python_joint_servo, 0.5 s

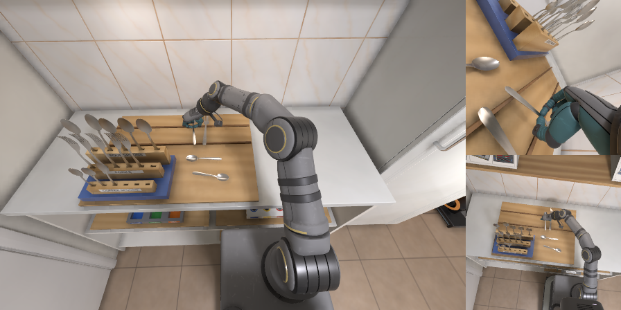R joints -3 48 30 67 20 46 -90, 562 301 61, 25 10 -96, -8 99 8, 0, tips 15 31 90, 16 45 92, 5 37 55. Torso joints 451. Base. Head -2 53. Camera 14 157 595, 60 -2 -80, -3 -100 0
arm.servo_j([-0.047, 0.829, 0.532, 1.168, 0.344, 0.806, -1.579])
arm.gripper.move(0.000)
arm.move_thumb(0.015, 0.031, 0.090)
arm.move_index(0.016, 0.045, 0.092)
arm.move_middle(0.005, 0.037, 0.055)
torso.move(0.451)
base.move(0.000, 0.000, 0.000)
head.move(-0.034, 0.927)

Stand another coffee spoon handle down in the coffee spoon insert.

arm.servo_j([0.427, 0.651, 1.086, 1.809, 0.599, 0.285, -2.198])
arm.move_thumb(0.016, 0.033, 0.089)
arm.move_index(0.017, 0.042, 0.091)
